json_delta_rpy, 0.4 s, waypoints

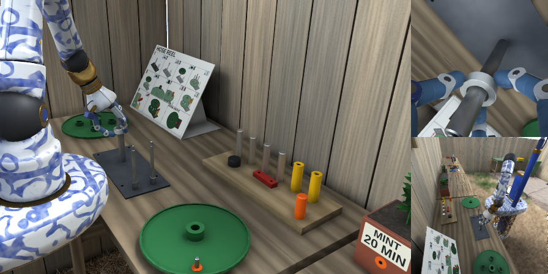R 363 266 124, 42 -9 -90, -25 95 -21, 36, tips 0 -26 146, 23 12 146, -23 12 147. Base. Camera -22 -800 613, 50 75 -42, 84 -55 2

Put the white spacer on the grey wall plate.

{"arm": {"position": {"x": -0.4, "y": 0.7, "z": -33.0}, "rotation": {"roll": -2.7, "pitch": -11.7, "yaw": 0.4}, "grip": 0.14, "thumb": {"thumb_x": 0.0, "thumb_y": 2.7, "thumb_z": -1.0}, "index": {"index_x": -3.6, "index_y": -2.3, "index_z": -1.0}, "middle": {"middle_x": 3.0, "middle_y": -1.5, "middle_z": -1.1}}, "base": {"forward": 0.0, "left": -0.2, "turn_left": 0.0}}
